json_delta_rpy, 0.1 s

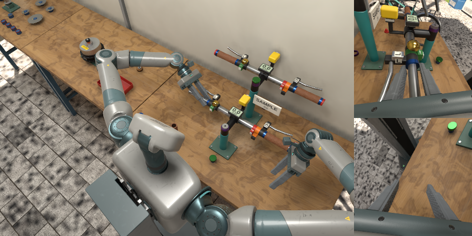R 412 -251 171, -47 18 -86, 83 43 -36, 71. L 518 227 167, -4 -85 -53, -96 -12 26, 33. Base. Camera -109 -372 1279, 34 47 -82, 73 -68 -9

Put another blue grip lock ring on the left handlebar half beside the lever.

{"left": {"position": {"x": -0.3, "y": 1.1, "z": 0.1}, "grip": 0.00}}
